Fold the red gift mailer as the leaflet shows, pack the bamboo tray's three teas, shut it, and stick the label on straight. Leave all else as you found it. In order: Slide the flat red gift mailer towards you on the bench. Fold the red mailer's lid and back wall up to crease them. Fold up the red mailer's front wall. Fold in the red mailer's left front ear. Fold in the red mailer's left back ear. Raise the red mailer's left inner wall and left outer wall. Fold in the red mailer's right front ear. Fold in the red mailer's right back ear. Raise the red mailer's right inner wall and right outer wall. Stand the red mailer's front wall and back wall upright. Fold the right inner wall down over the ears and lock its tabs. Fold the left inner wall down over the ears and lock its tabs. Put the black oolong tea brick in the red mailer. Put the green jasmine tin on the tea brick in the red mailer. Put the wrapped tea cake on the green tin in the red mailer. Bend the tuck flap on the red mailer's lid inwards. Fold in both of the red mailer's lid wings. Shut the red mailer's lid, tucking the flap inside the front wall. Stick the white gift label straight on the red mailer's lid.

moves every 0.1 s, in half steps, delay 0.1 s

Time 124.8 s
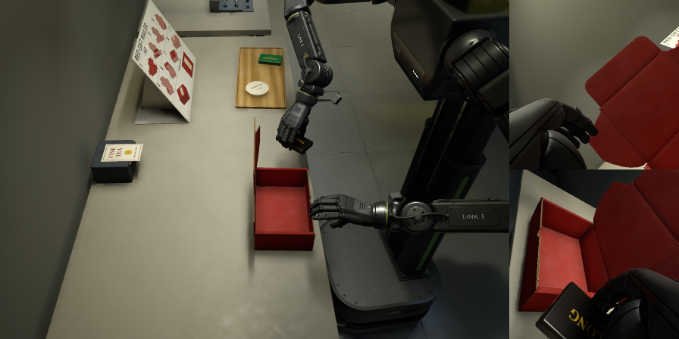C546 R529715481500600501439501421051t512508605i517571606m503572605r489571602l477568592e533639569 L539701402435574516572567482060t512497604i517425605m503425605r490424602l477423591e654662380

R473502371498448500500e462462369
R469504371498448500500e472460361
R467508373500446500500e484468358
R469514377498446500500e496474356
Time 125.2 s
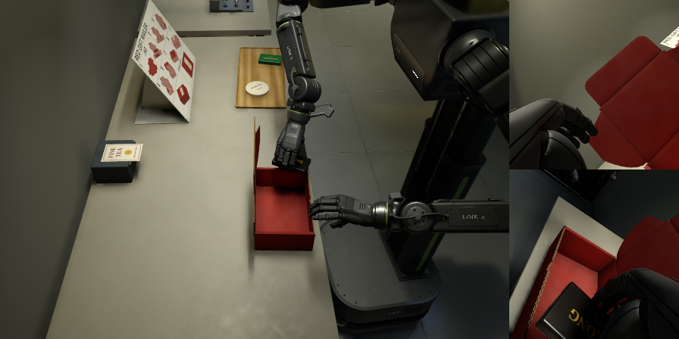C546 R525717460501600501464501407051t512508605i517571606m503572605r489571602l477568592e526634548 L539701402435574516572567482060t512497604i517425605m503425605r490424602l477423591e654662380

R473532395498450500500e506492366
R478552413496454502500e517528390
R482572440496464504500e522574429
R487586466e529610473
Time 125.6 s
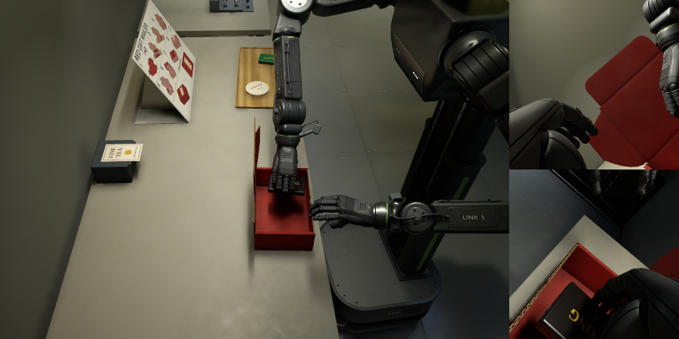C546 R522722445501600502488502401051t512508605i517571606m503572605r489571602l477568592e526632527 L539701402435574516572567482060t512497604i517425605m503425605r490424602l477423591e654663380

R494596488496490502500i499493500m501497500r501498500e534626495
R498596500e540624505
R500586506e540604503
R500568508r500499500
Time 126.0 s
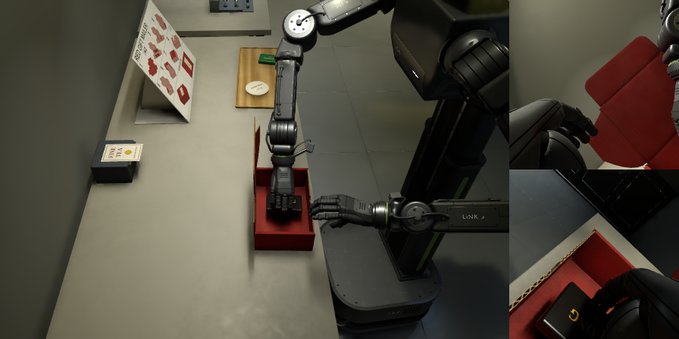C546 R521737440500600500499500400051t512508605i517572606m504572605r490571602l477568592e531649523 L539701402435574516572567482060t512497604i517425605m503425605r490424602l477423591e654662380

R500546508t500506500i500497500m500499500
Rt500499500i500501500m499500500r499500500
Rm500501500r500501500l500501500
Rt500499500i500502500m500502500r500502500l500502500
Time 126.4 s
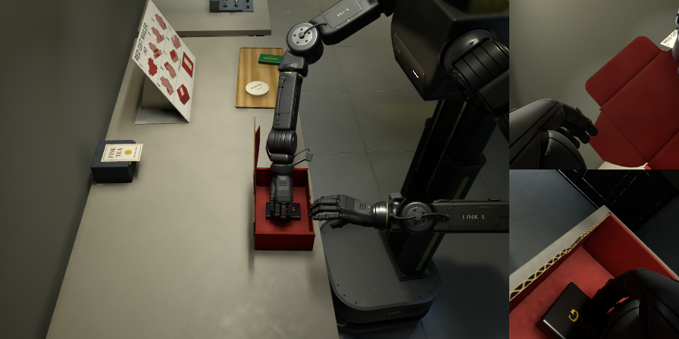C546 R521744441500600500498500400053t512507605i517572606m503572606r489572602l477568592e536659523 L539701402435574516572567482060t512497604i517425605m503425605r490424602l477423591e654662380

Rt500498500i500502500m501503500r501503500l500503500
Rt500497500i500503500m500504500r500504500l500504500
Rt500495500i500504500m500504500r500505500l500509498
hold
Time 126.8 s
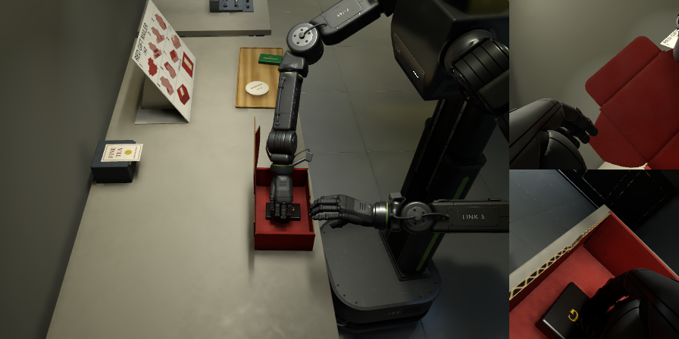C546 R520745441500600500498500400059t512504605i517575606m504576606r490576602l477573592e536659523 L539701402435574516572567482060t512497604i517425605m503425605r490424602l477423591e654662380

hold
hold
hold
R500476502
R500452502
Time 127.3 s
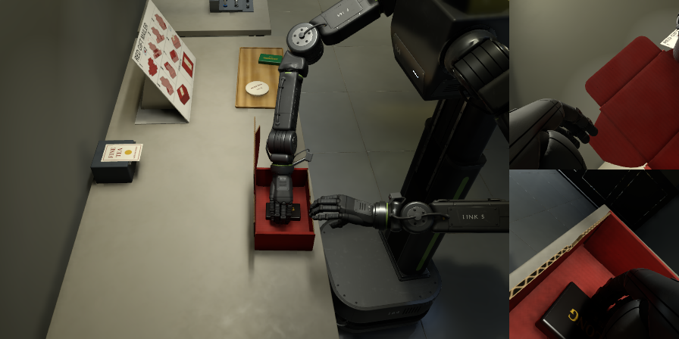C546 R520744441500600500498500400064t512501605i517578606m504578606r490578602l477579590e536659523 L539701402435574516572567482060t512497604i517425605m503425605r490424602l477423591e654662380

R500422502
R502402504500502500500t501496500i501504500m499504500r500504500l500503499
R504392510500516498500e465424535
R507390522500532498500e471438553
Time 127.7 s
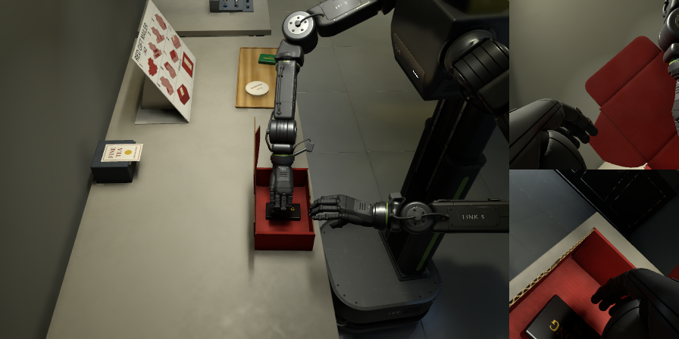C546 R520735441499600500498500400066t512500605i517579606m504579606r490579603l477580590e532652526 L539701402435574516572567482060t512497604i517425605m503425605r490424602l477423591e654662380

R513406546500544498500t500499500
R518426570500550500500
R524450591498552500500
R527466603498554500500
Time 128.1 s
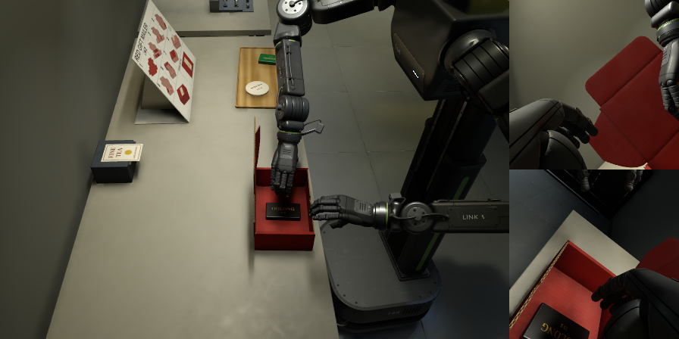C546 R522720446500600501479501402072t513497605i518582606m503582606r490582603l476582589e528644537 L539701402435574516572567482060t512497604i517425605m503425605r490424602l477423591e654662380

R529478611498554500500
R529484613500554500500e531528607
R529488615500554500500e535524601
R527490615500554500500
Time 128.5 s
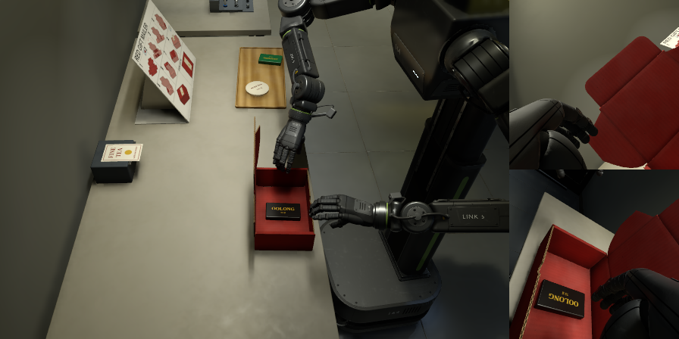C546 R526715465500600500449500414072t513497605i518582606m503582606r490582603l477582589e531649555 L539701402435574516572567482060t512497604i517425605m503425605r490424602l477423591e654662380

R525492617500554500500
R521494617502552500500
R515498620502552498500e546500585
R507500620502552498500e544488581
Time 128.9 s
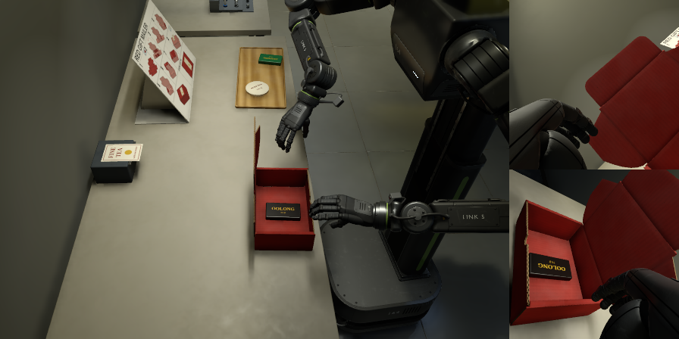C546 R529713480499600499429499430072t513497605i518582606m503582606r490582602l477582589e538652571 L539701402435574516572567482060t512497604i517425605m503425605r490424602l477423591e654662380

R501502620502554498500e546484579
R497502620502554500500
R495502620502554500500
R493502620502552500500
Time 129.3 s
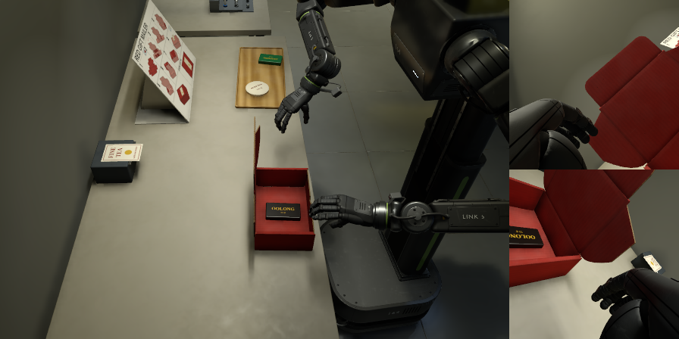C546 R529713501499600499410499456072t513497605i518582606m503582606r490582602l477582589e545650584 L539701402435574516572567482060t512497604i517425605m503425605r490424602l477423591e654662380

R493502618502552498500
R491500618502552500500e558474562
R491500618502552500500e558470558
R491500618500552500500e557466552
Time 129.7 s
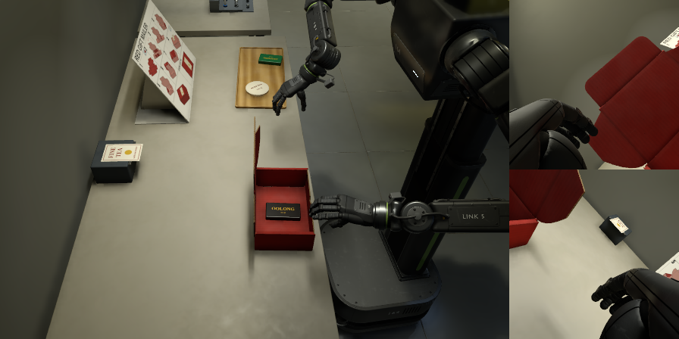C546 R528713520500600500401500483072t513497605i518582606m503582606r490582602l477582589e555648595 L539701402435574516572567482060t512497604i517425605m503425605r490424602l477423591e653662380

R491500618500552500500
R493500616500552500500
R493500616502554500500
R491498616502554500500
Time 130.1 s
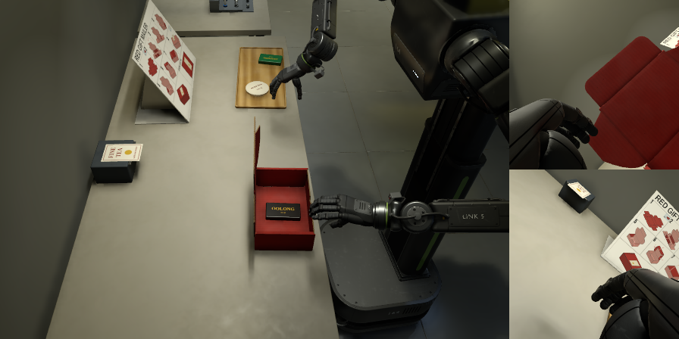C546 R526713536500600499400500508072t513497605i518582606m503582606r490582603l477582589e565642604 L539701402435574516572567482060t512497604i517425605m503425605r490424602l477423591e653662380

R491498616502554500500
R491498618500552500500
R491498616500552500500
R491498616500552500500
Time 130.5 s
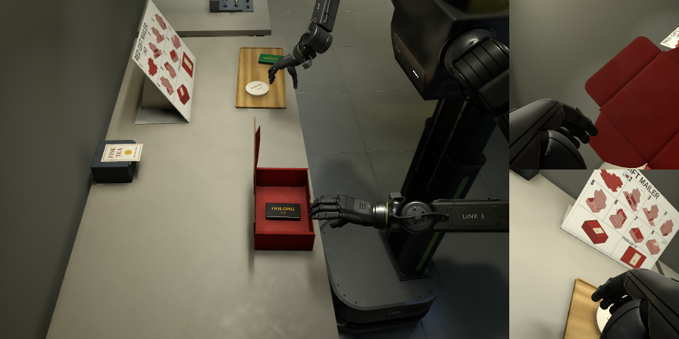C546 R524713556500600500408500540072t513497605i518582606m503582606r490582602l477582589e573637609 L539701402435574516572567482060t512497604i517425605m503425605r490424602l477423591e653662380

R491498616502552500500
R491498616502552500500
R491498616502552500500
R491498616502552502500
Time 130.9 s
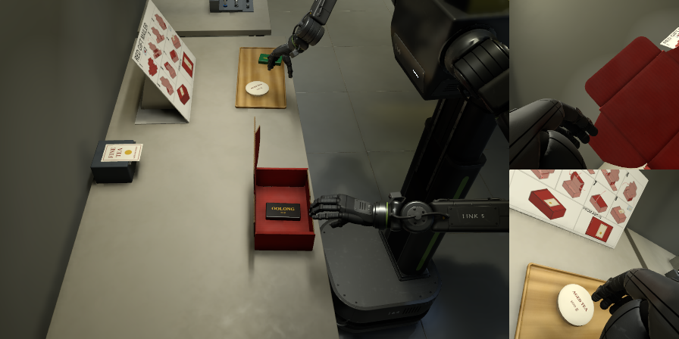C546 R523713572500600500421500561072t513497605i518582606m503582606r490582602l477582589e580633612 L539701402435574516572567482060t512497604i517425605m503425605r490424602l477423591e653662380

R491498616500554502500
R491498616500554502500
R491498616500552500500
R491498616502552500500
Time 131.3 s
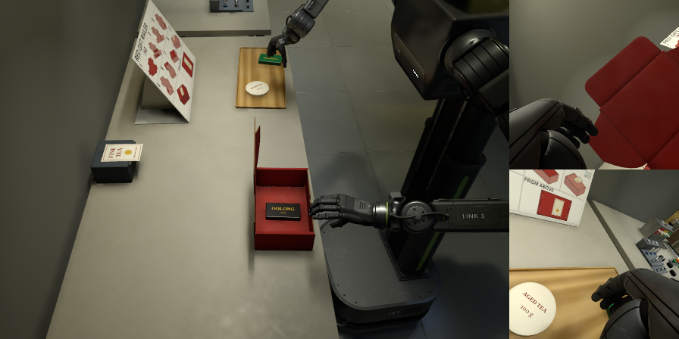C546 R521713593500600499445500583072t513497605i518582606m503582606r490582603l477582589e584629614 L539701402435574516572567482060t512497604i517425605m503425605r490424602l477423591e653662380

R491498614502552500500
R491498610502550500500
R494498580500536500500
hold
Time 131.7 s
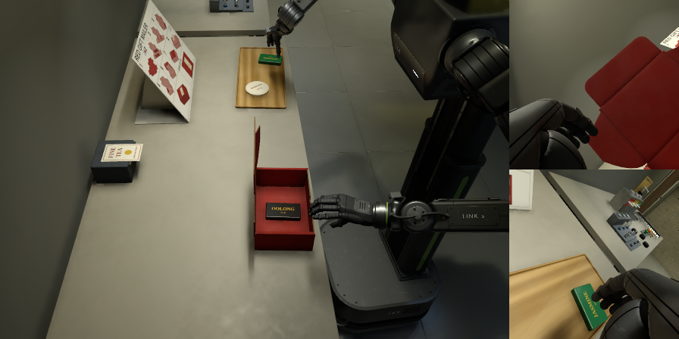C546 R519713611500600500470500595072t513497605i518582606m503582606r490582602l477582589e585628614 L539701402435574516572567482060t512497604i517425605m503425605r490424602l477423591e653662380

hold
R502498504
R502498500502502500500
hold
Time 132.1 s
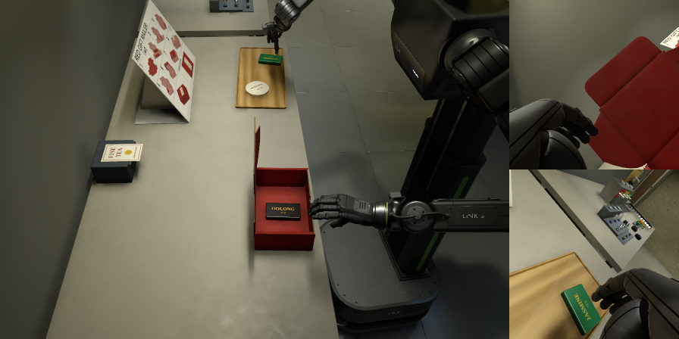C546 R519713615500600499475501597072t513497605i518582606m503582606r490582602l477582589e585628614 L539701402435574516572567482060t512497604i517425605m503425605r490424602l477423591e653662380

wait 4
R502500498
hold
hold
R497500534500516500500
R494498570500532500500
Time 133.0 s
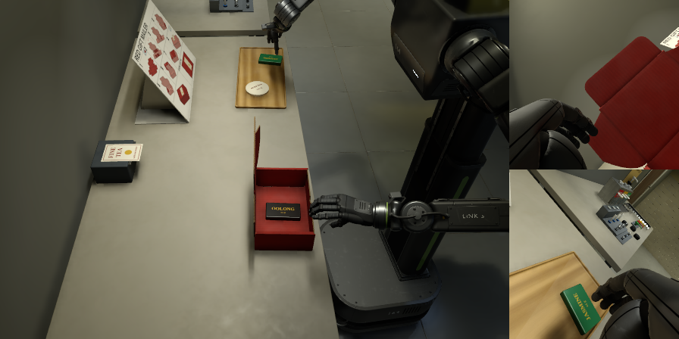C546 R519713615500600500476500597072t513497605i518582606m503582606r490582602l477582589e585629614 L539701402435574516572567482060t512497604i517425605m503425605r490424602l477423591e653662380

R493498600500544502500
R491498610500550502500
R491498614500552502500
R493498608500550500500
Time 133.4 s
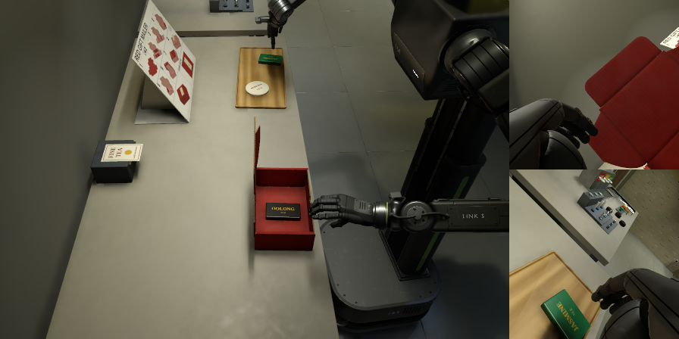C546 R518713625500600500492500600072t513497605i518582606m503582606r490582602l477582589e583630613 L539701402435574516572567482060t512497604i517425605m503425605r490424602l477423591e653662380

R496496578502536500500
R499496544502522500500
hold
hold
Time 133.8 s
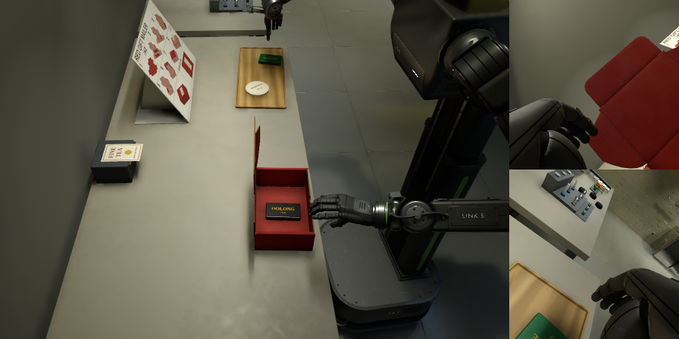C546 R516713641500600499516501599072t513497605i518582606m503582606r490582602l477582589e579632612 L538701402435574516572567482060t512497604i517425605m503425605r490424602l477423591e653662380

hold
hold
R502538502
R502574504e470530485
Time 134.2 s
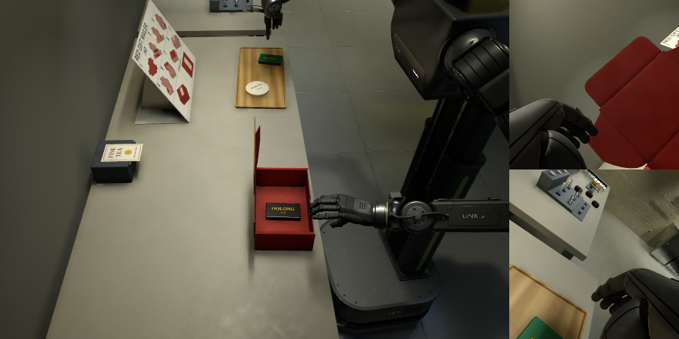C546 R516713642500600500519500598072t513497605i518582606m503582606r490582602l477582589e578632612 L539701402435574516572567482060t512497604i517425605m503425605r490424602l477423591e653662380

R504606506e455544475
R504614506
R506606506
R506596504
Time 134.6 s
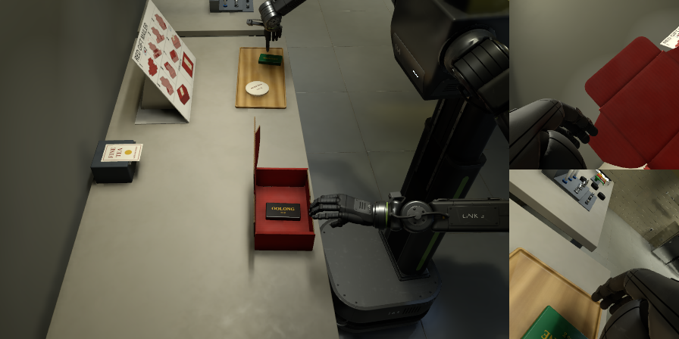C546 R517729643500600500519500598072t513497605i518582606m503582606r490582602l477582589e572638609 L539701402435574516572567482060t512497604i517425605m503425605r490424602l477423591e653662380

R504580502
R504568500
R504546498
hold
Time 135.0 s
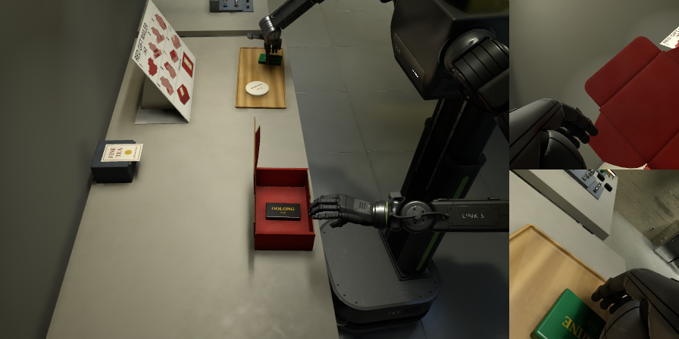C546 R517742643500600500519500598072t513497605i518582606m503582606r490582602l477582589e567647603 L539701402435574516572567482060t512497604i517425605m503425605r490424602l477423591e653662380

hold
R502502500t500502500i500499500m500498500r500498500l500498501
Rt500504500i500496500m500496500r500496500l500496502
Rm500496500
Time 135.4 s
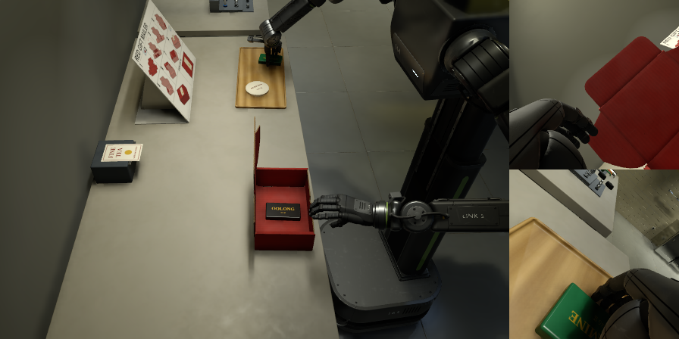C546 R517744643500600500519500598070t513498605i518581606m503581605r490581602l477581589e566650602 L539701402435574516572567482060t512497604i517425605m503425605r490424602l477423591e653662380

Rt500504500i500497500m500495500r500496500l500496502
Rt500503500i500497500m500495500r500496500l500495501
Rt500504500i500497500m500495500r500496500
Ri500497500m500495500r500496500l500494500
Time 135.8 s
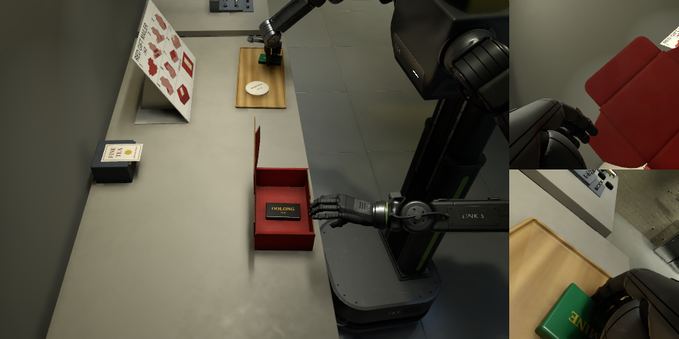C546 R517744643500600500519500598062t513502605i518577606m503578605r490577602l477576591e566650602 L539701402435574516572567482060t512497604i517425605m503425605r490424602l477423591e653662380

Rt500503500i500497500m500495500r500496500l500494500
Rt500503500i500497500m500495500r500496500l500494500
Rt500499500i500497500m500495500r500495500l500494500
Ri500497500m500495500r500501500l500494500
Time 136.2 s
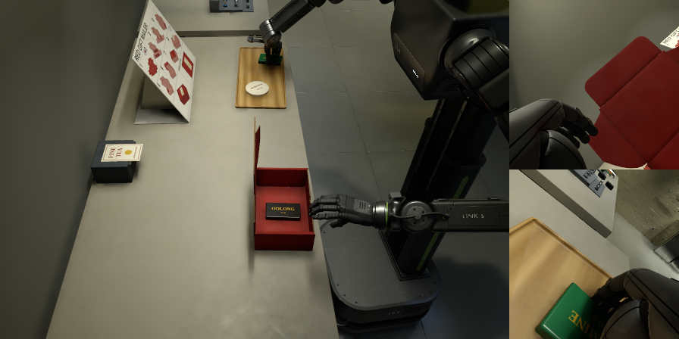C546 R517744643500600500519500598056t513504605i518573606m503573605r490572602l477568591e566650602 L539701402435574516572567482060t512497604i517425605m503425605r490424602l477423591e653662380

Ri500497500m501500500l500494500
Rt499500500i500496500l500494500
Rt499500500l500499500
Ri500496500m500501500
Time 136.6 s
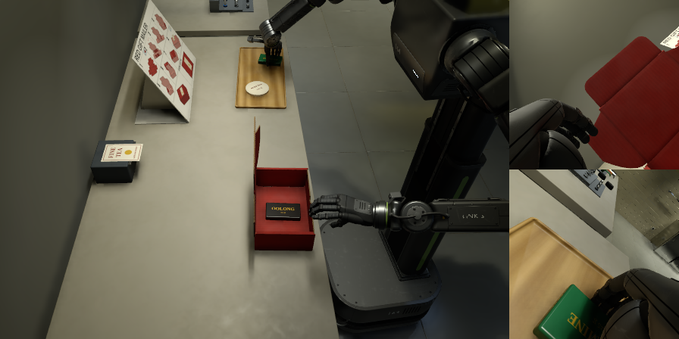C546 R517744643500600500519500598057t513502605i518571606m504572605r490573602l476563591e566650602 L539701402435574516572567482060t512497604i517425605m503425605r490424602l477423591e653662380

Rt499503500i500500499m500499500l501505500
Rt500508501i500498500m500498500r500499500
Rt500513500i500495499m500496499
Rt501512500i499493500m500497500l499500500
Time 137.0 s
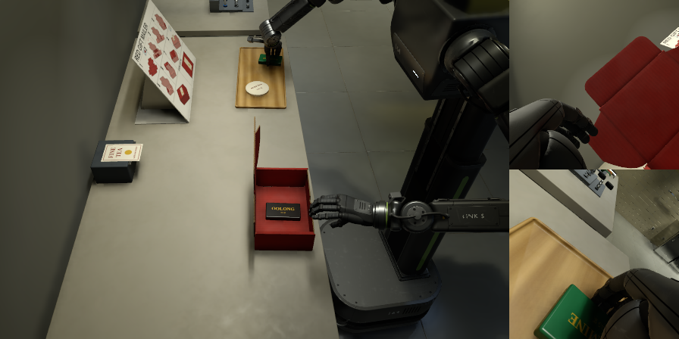C546 R517744643500600500519500598055t513503605i518571605m504572605r490573602l477566592e566650602 L539701402435574516572567482060t512497604i517425605m503425605r490424602l477423591e653662380

Rm500496500r500499500l499498500
R502498500i500492500
Rr500499500
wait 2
R502488500
R502472500500498500500
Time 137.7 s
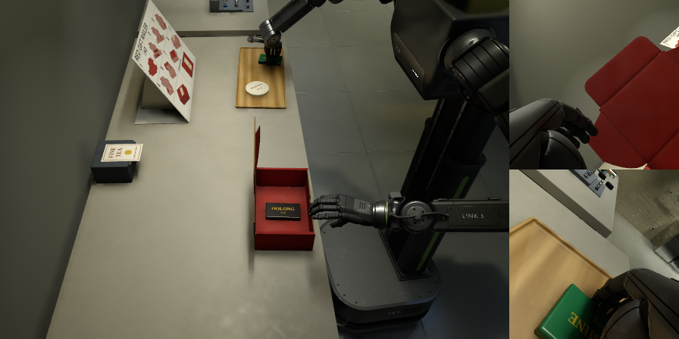C546 R517744643500600500519500598054t513504605i518570606m504571605r490572602l476565592e566650602 L539701402435574516572567482060t512497604i517425605m503425605r490424602l477423591e653662380

R502440500500484500500r500499500l501502500
R502412494500468500500
R505396476500456500500
R507398454500450500500
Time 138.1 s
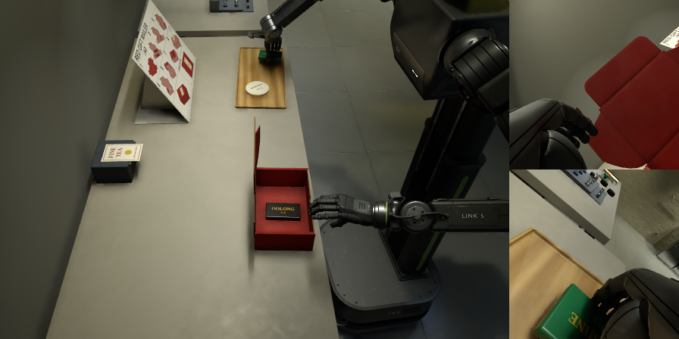C546 R517738643500600500512500599054t513504605i518570606m504571605r490571602l477566592e570644606 L538701402435574516572567482060t512497604i517425605m503425605r490424602l477423591e653662380

R508420426498448502500
R509444402498448500500
R511468386498448500500
R513482378498448500500
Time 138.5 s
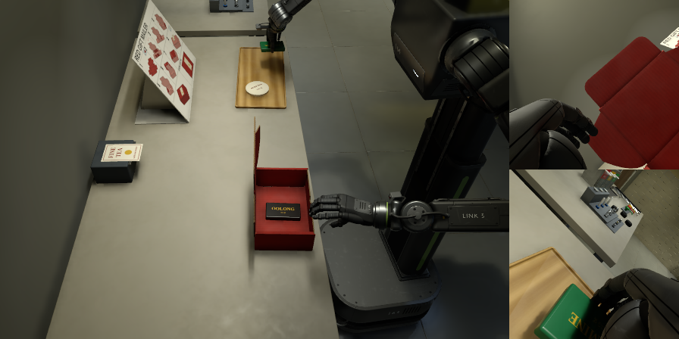C546 R518724634500600501485499599054t513504605i518570606m504571605r490571603l477567592e580633612 L539701402435574516572567482060t512497604i517425605m503425605r490424602l477423591e653662380

R513488376498446500500t502511500i499492499r500499500l500499500
R513492376498446500500
R513492376500446500500
R513494374500448500500
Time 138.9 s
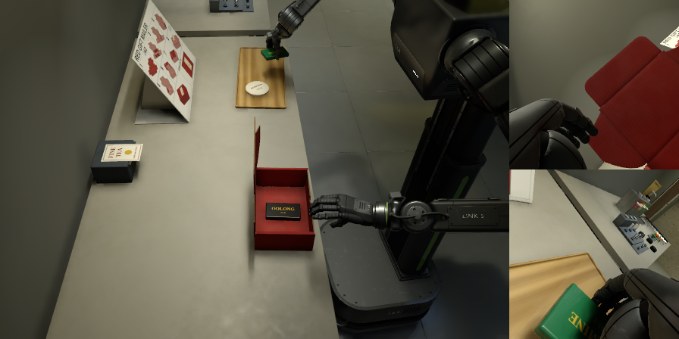C546 R519722615500600501458499591054t514504605i518570605m504570605r490571603l477566592e585630614 L539701402435574516572567482060t512497604i517425605m503425605r490424602l477423591e653662380

R513494374498448500500t499512500r500499500
R513494374498448500500
R513492376498446500500
R513492376498446500500
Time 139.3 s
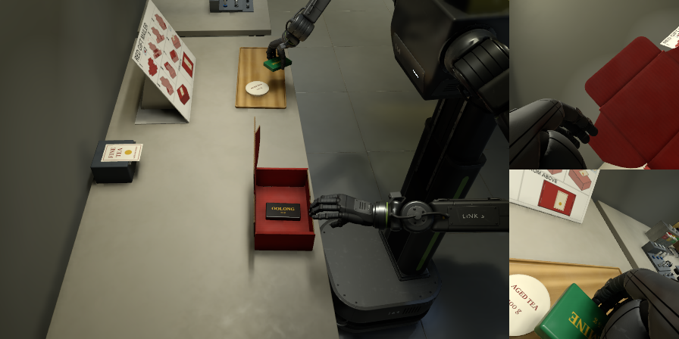C546 R521721596500600501434499575054t514504605i517570605m504570605r490570603l477566592e585630614 L539701402435574516572567482060t512497604i517425605m503425605r490424602l477423591e653662380

R515492378498446500500
R513492378500448500500
R513492378500448500500e466522487
R513492378500448500500
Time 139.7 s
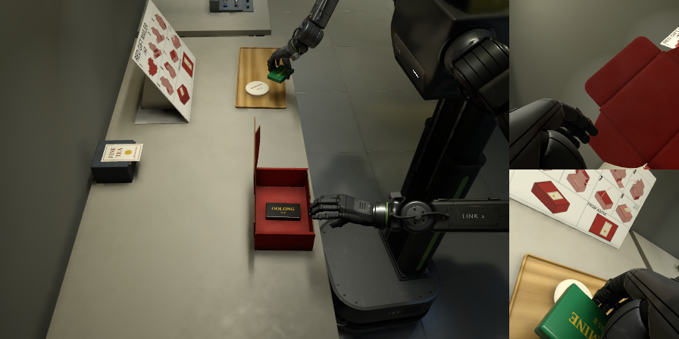C546 R523720576500600500415500553054t513504605i517570605m504570605r490571603l477566592e582633613 L539701402435574516572567482060t512497604i517425605m503425605r490424602l477423591e653662380

R513492378498448500500
R513492378498448500500
R513492378498448500500
R513492378500448500500
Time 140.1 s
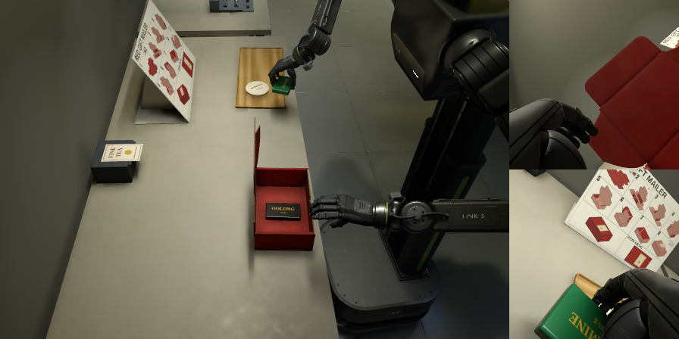C546 R524719559500600501405499530054t513504605i517570605m504570605r490571603l477566592e576637610 L539701402435574516572567482060t512497604i517425605m503425605r490424602l477423591e653663380

R513492378500446500500
R515492378500446500500e441532460
R515492378498446500500
R513492378498448500500
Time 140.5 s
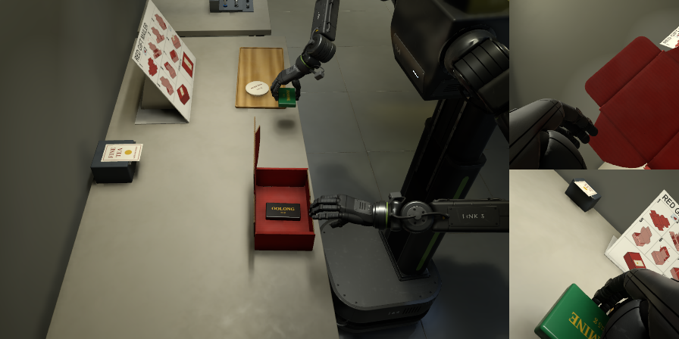C546 R526718540500600501400500502054t513504605i517570605m504570605r490571603l477566592e568643605 L539701402435574516572567482060t512497604i517425605m503425605r490424602l477423591e653662380

R513492378500448500500
R513492378500448500500
R513492378500448500500e432526434
R513492378498448500500e432520430
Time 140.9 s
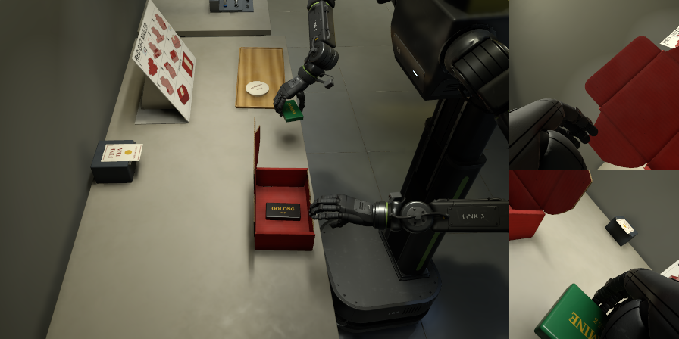C546 R528717520500600501404500473054t513504605i517570605m504570605r490571603l477566592e558648597 L539701402435574516572567482060t512497604i517425605m503425605r490424602l477423591e653662380

R513492378498448500500e432514424
R513492380500448500500
R509492380500446500500
R505494380500446500500
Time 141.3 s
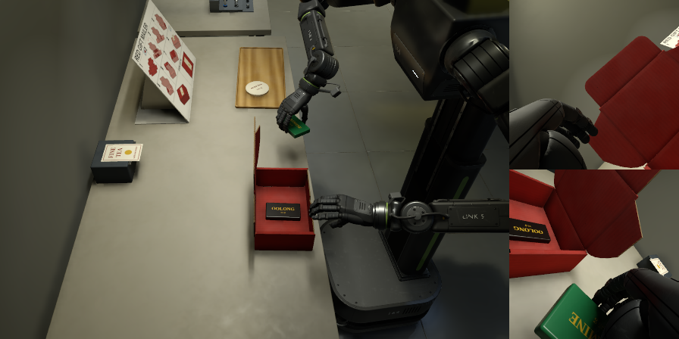C546 R530716499500600501417500444054t513504605i517570605m504570605r490571603l477566592e547651585 L539701402435574516572567482060t512497604i517425605m503425605r490424602l477423591e653662380

R497496378498448500500e441494406
R489498378498448500500
R481502380498448500500
R477502389498450500500
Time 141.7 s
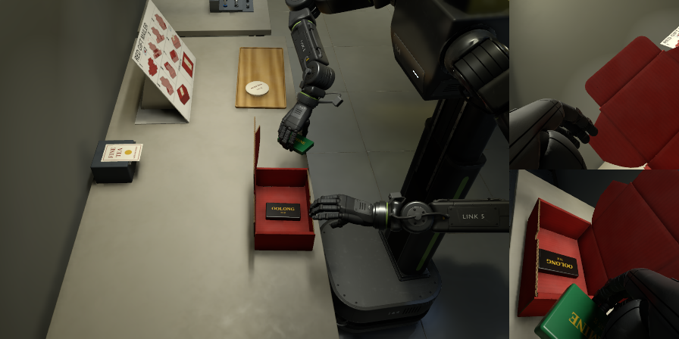C546 R530715482500600501434500425054t513504605i517570605m504570605r490571603l477566592e537651570 L539701402435574516572567482060t512497604i517425605m503425605r490424602l477423591e654662380

R480500419498464500500
R489498454
hold
hold
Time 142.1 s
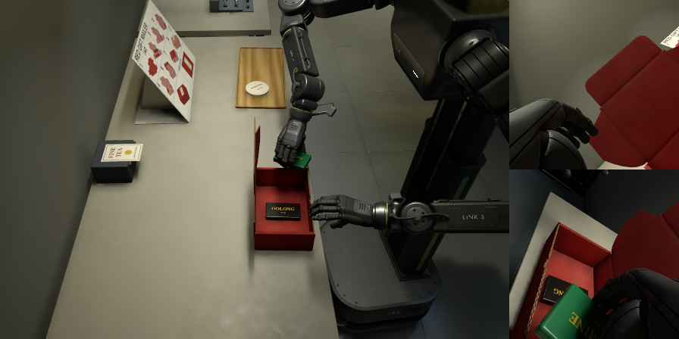C546 R526716464500600501455500411054t513504605i517570605m504570605r490571603l477566592e532648557 L538701402435574516572567482060t512497604i517425605m503425605r490424602l477423591e654662380

hold
hold
Rt499512500i501493500
hold
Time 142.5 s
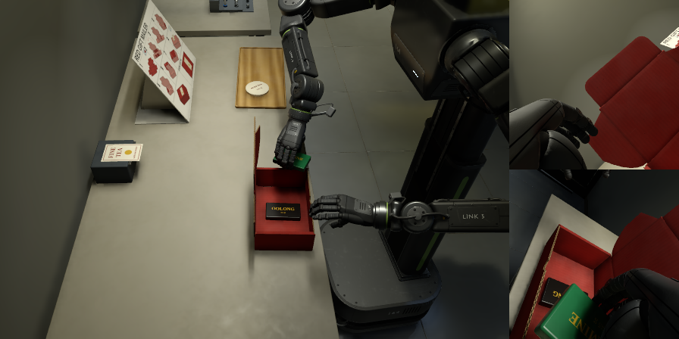C546 R526716464500600500456500410054t513504605i517570605m504570605r490571603l477566592e531648557 L539701402435574516572567482060t512497604i517425605m503425605r490424602l477423591e654662380

R502500504
hold
hold
hold
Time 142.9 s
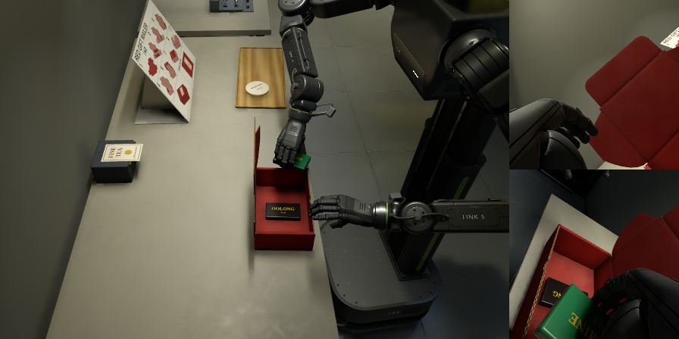C546 R526716464500600500456500410054t513504605i518570605m504570605r490571603l477566592e532649557 L539701402435574516572567482060t512497604i517425605m503425605r490424602l477423591e654662380

hold
R491500466500484500500
R482504430500468500500e476470423
R473510401500454500500e471456385
R473518391500448500500
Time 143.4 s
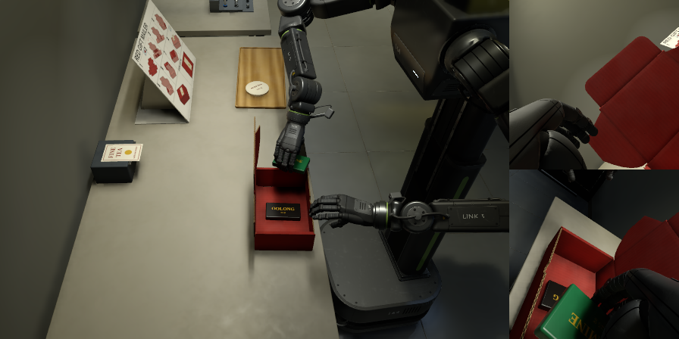C546 R525717460500600500462500408054t513504605i519570605m504570605r490571603l477566592e530647552 L539701402435574516572567482060t512497604i517425605m503425605r490424602l477423591e654662380

R475540403500448500500t501512500i499493500m500496499e493480372
R480562421498452502500e511524392
R489590450498466502500
R495608474496480502500
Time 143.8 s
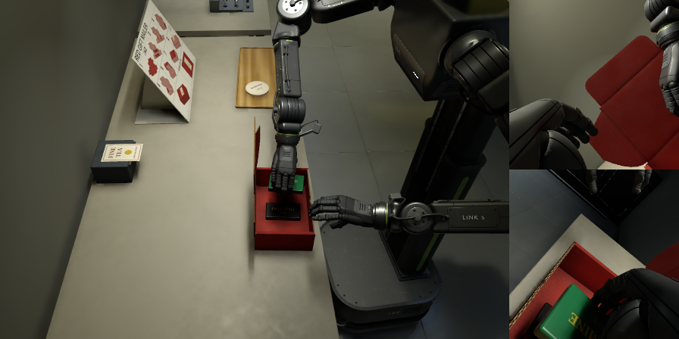C546 R522721446501600502486502401054t513504605i518570606m504570605r490571603l477566592e528643533 L538701401435574516572567482060t512497604i517425605m503425605r490424602l477423591e654662380

R500600492
R502578500t501509500i500494500m500498500
R502546502t500503500i500498500m500499500
Rt500499500i500501500m500501500r500501500l500501500
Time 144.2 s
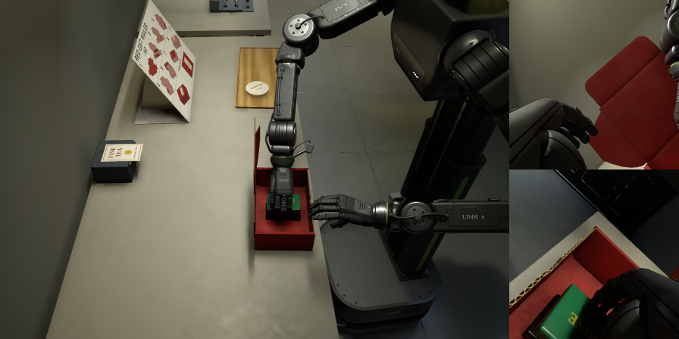C546 R520738441500600500498500400054t513504605i518570606m504570605r490571603l477566592e533655526 L539701402435574516572567482060t512497604i517425605m503425605r490424602l477423591e654662380

Rt500499500i500501500m500501500r500502500l500502500
Rt500498500i500502500m500502500r500503500l500503500
Rt500498500i500503500m500503500r500503500l500503500
Rt500496500i500507500m500507500r500506500l500506500
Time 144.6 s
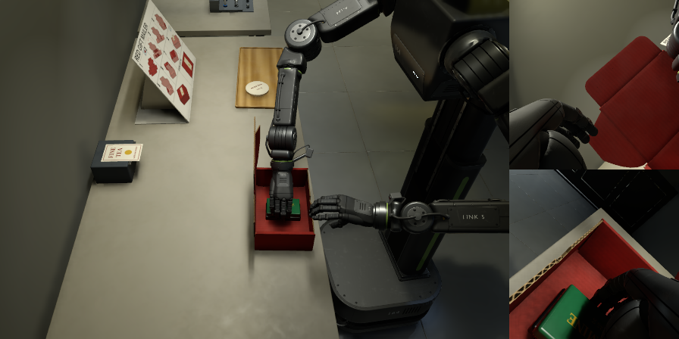C546 R520741441500600500498500400058t513501605i518572606m504572605r490572603l477568592e534657525 L539701402435574516572567482060t512497604i517425605m503425605r490424602l477423591e654662380

Ri500507500m500507500r500507500l500510499
Rt499499500l500510498
Rt499501500
hold
